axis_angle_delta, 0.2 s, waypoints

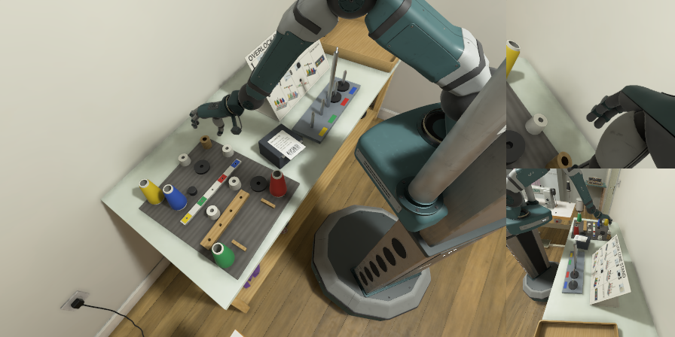R 445 547 962, 20 26 -95, 56 77 32, 69, tips 15 5 124, 21 89 126, 4 89 125. Base. Camera -209 528 1636, 54 -9 -83, -33 -94 -11

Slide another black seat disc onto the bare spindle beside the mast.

position: -0.8 4.7 -2.4; rotation: 0.56 -0.32 0.76 3.3; gripper: 6.9; thumb: 0.0 0.0 0.0; index: -0.1 0.0 0.0; middle: 0.0 0.0 0.0
base: 0.0 0.0 0.0
